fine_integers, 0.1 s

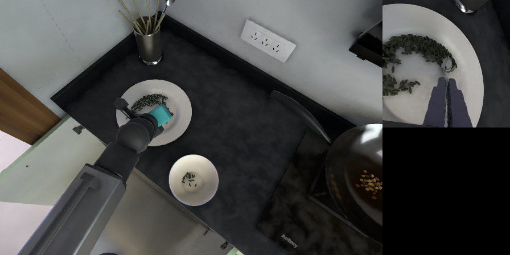R 882 245 42, 64 27 -72, 75 -44 49, 5. Camera 642 -8 676, 36 19 -91, 59 -81 7
88184,24485,4151,22986,15782,10982,507

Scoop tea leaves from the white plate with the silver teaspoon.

86877,26385,4044,22995,15819,10942,0
